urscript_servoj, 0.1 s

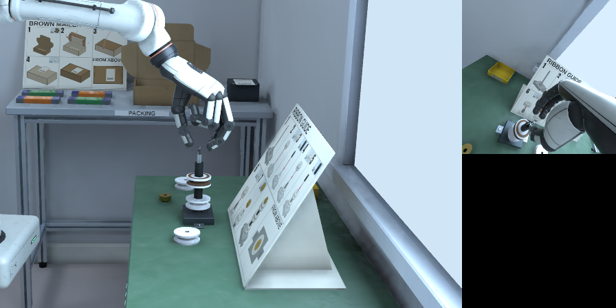R joints 7 -5 101 -13 56 -19, 608 -40 187, -1 -1 -100, 100 -7 -1, 28, tips 22 44 175, 33 94 177, 9 93 177, -15 57 92, -30 56 83. Torso joints 361. Camera 697 -1702 621, -1 96 -27, 100 2 4
servoj([0.1223, -0.0932, 1.7546, -0.2251, 0.9839, -0.3373])
rq_move(202)
set_thumb([0.022, 0.044, 0.175])
set_index([0.033, 0.094, 0.177])
set_middle([0.009, 0.093, 0.177])
set_ring([-0.015, 0.057, 0.092])
set_little([-0.030, 0.056, 0.083])
set_torso([0.361])

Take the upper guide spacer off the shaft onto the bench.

servoj([0.1188, -0.0901, 1.8383, -0.1833, 0.8808, -0.3132])
rq_move(198)
set_thumb([0.022, 0.043, 0.175])
set_index([0.033, 0.095, 0.177])
set_middle([0.009, 0.094, 0.178])
set_ring([-0.015, 0.057, 0.093])
set_little([-0.030, 0.056, 0.085])
